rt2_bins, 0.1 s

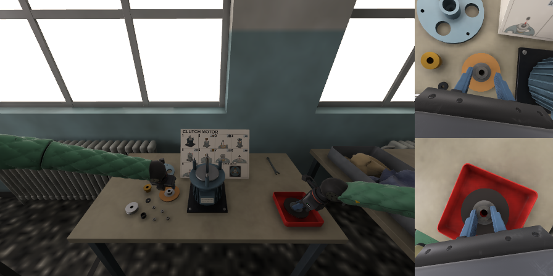R 636 -436 42, 34 25 -91, 59 -80 0, 29. L 735 206 63, 42 -6 -91, -14 -99 0, 48. Base. Head 0 30. Camera 152 -2 705, 86 0 -51, 0 -100 0

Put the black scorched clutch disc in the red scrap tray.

0 128 128 125 128 128 128 255 128 128 128 128 128 128 144 128 128 128 128 128
